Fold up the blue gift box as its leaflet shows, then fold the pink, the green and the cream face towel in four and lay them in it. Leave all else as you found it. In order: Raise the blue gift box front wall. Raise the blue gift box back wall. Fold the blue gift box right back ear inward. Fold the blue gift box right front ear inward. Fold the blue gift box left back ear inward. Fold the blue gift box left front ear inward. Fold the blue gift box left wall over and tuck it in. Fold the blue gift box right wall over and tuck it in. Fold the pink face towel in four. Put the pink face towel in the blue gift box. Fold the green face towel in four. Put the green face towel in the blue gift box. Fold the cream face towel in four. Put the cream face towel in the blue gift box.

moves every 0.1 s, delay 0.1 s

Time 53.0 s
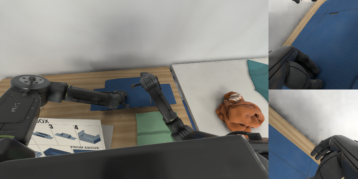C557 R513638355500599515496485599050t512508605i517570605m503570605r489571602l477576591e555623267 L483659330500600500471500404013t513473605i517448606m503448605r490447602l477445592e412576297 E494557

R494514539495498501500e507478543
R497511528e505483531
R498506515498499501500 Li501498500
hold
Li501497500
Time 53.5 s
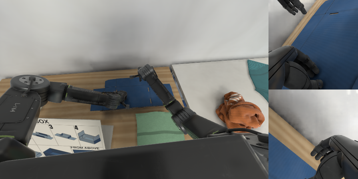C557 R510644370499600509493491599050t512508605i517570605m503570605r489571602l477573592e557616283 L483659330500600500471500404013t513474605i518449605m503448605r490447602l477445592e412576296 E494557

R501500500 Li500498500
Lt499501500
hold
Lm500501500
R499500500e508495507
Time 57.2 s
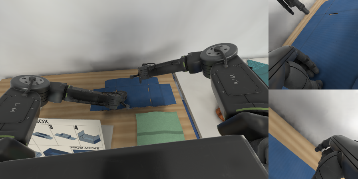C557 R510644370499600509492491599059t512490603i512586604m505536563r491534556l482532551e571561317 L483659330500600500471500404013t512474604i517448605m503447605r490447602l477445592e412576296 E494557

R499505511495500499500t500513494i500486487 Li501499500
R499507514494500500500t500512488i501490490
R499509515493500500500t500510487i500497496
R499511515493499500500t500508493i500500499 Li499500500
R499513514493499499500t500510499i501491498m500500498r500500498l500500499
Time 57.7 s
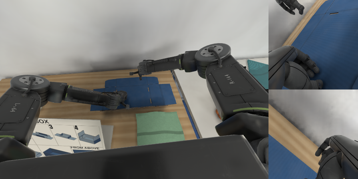C557 R510647375500600500492500600031t513508593i513567591m505537563r491534556l482533550e567562318 L483659330500600500471500404013t513474604i518448605m503447605r490447602l477445592e412576296 E494557

R499515513492499499500t500502499i500498500m499500500r501500500l501500500 Lm500501500
R499516511492500500500t500503499i500496500m499500500r501500500
R499516509492500500500t501512496i502489497m500500498r500500499l500501498
R499517507493500500500t500499499i500502501m501500500r499500500l500501500
R499518505494500499500t500497500 Lt502499501
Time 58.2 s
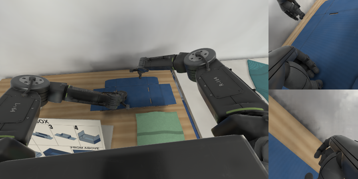C557 R510653380501599488491512599016t513519590i514558590m505537561r492534555l482533549e559567318 L483659330500600500471500404013t512474604i518448605m503448605r490447602l477445592e412576296 E494557

R500518504495500499500m500500502r500500501l500500501
R500516502496500499500t500497500
R500510501497500500500
hold
hold
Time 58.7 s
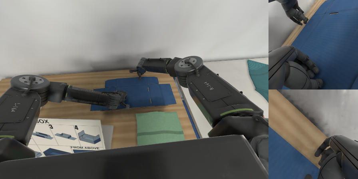C557 R510660381502598481491519598025t513513591i513565592m505537563r492534555l482533550e553574316 L483659330500600500471500404012t513473605i517448605m503448605r490447602l477445592e412575296 E494557

hold
Lt501501500
hold
R500501499
R501503499
R501504498 Li501500500m500499500
R501505497
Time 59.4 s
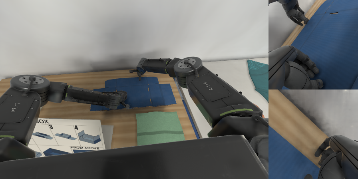C557 R510661381502598481491519598026t513513591i513565592m505537563r492534555l482533550e552574316 L483659330500600500471500404012t513473604i517448605m503448605r490447602l477445592e412575296 E494557

R500504497
R500504497
R500502497e497499500 Li500499501
Lt501501501
hold
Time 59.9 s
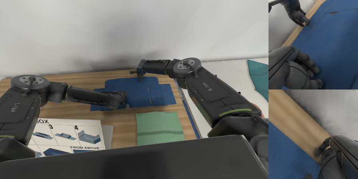C557 R510662380502598481491519598025t513513591i514565592m505537563r492534555l482533550e552575316 L483659330500600500471500404012t513473604i518449605m503448605r490447602l477445592e412576296 E494557

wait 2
R501501499i499501500
R501501497 Li499498500
R501502496i499501499 Lt501502500
R501501495
R501501495e505503499 Li500498500
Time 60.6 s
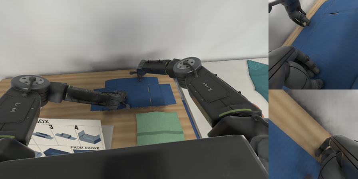C557 R510663380501598481491519598026t513513591i513566591m505537563r492534555l482533550e552575316 L483659330500600500471500404012t513473605i517448605m503448605r490447602l477445592e412576296 E494557

R501500495e506504499
R501500495i500500501
R501500495
R501498497499500500500
R500496498498500500500i500499501
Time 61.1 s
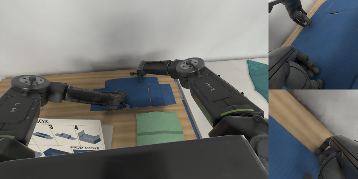C557 R510663378501598481491519598026t513513590i513567591m505537563r492534555l482533550e555575316 L483659330500600500471500404013t513473604i517448605m503447605r490447602l477445592e412576296 E494557

R500494499495500499500 Li501498501
R500493500493500499500i500498501
R500492500492500499500i500497500
R500492500491500499500 Li500497501
R501492500491500499500i500499499 Lt500501501
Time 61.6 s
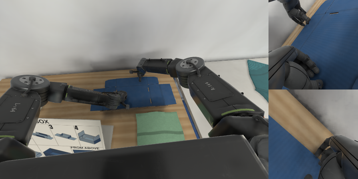C557 R510660377503597474492526596026t513513590i513566592m505537563r492534555l482533550e554574316 L483659330500600500471500404013t513474604i518448605m503448605r490447602l477445592e412576296 E494557

R500493500492500499500
R500495499494500500500i500501500
Ri500501500 Lt500502501
hold
hold
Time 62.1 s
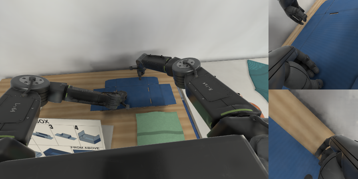C557 R510658377503593464492536593026t513513591i513565592m505537563r492534555l482533550e550575316 L483659330500600500471500404013t513473604i518448605m503447605r490447602l477445592e412576296 E494557

hold
R500501502505500500500
R500504505510500501500
R500507506515500501500 Lt500503501
R500509505516500502500
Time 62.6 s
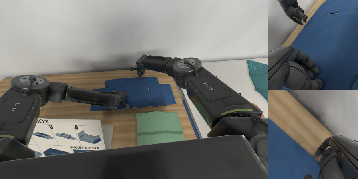C557 R510659379503595470492530595026t513513591i513566592m505537563r492534555l482533550e551575316 L483659330500600500471500404013t513473605i518448605m503447605r490447602l477445592e412576296 E494557

R500510502514500501500
R500510499511500501500
R500508498507500501500
R500506498
R500504498
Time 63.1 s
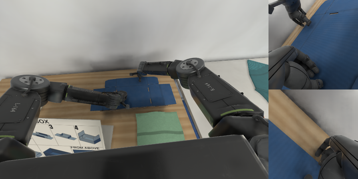C557 R510663380501599487491513599026t513513591i513566592m505537563r492534555l482533550e555575316 L483659330500600500471500404013t513473605i518448605m503447605r490447602l477445592e412576296 E494557

Lt500503500
R500502498
hold
hold
Ri500500501 Lt500503501
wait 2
R501502497 Li501497501
R501502496i500500502
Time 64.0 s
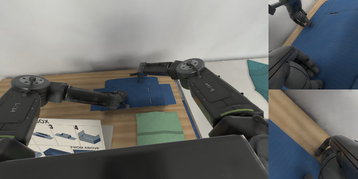C557 R510663380501599488491512599026t513513591i513566591m505537563r492534555l482533550e555576316 L483659330500600500471500404013t513474604i518448605m503447605r490447602l477445592e412576296 E494557

R501502495
R501501494
R501502494
R501502494 Lt499503501
R501502495
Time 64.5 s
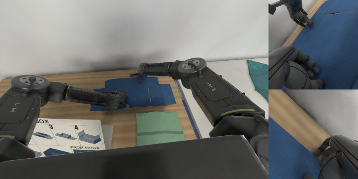C557 R510663379501599489491511599026t513513591i513566591m505537563r492534555l482533550e556575316 L483659330500600500471500404013t513474604i518448605m503447605r490447602l477445592e412576296 E494557

R501502495 Li500497501
R501501496i500499501
R501500496 Lt499503501
R501499497498500500500i500497501
R501498497497500499500i500497500
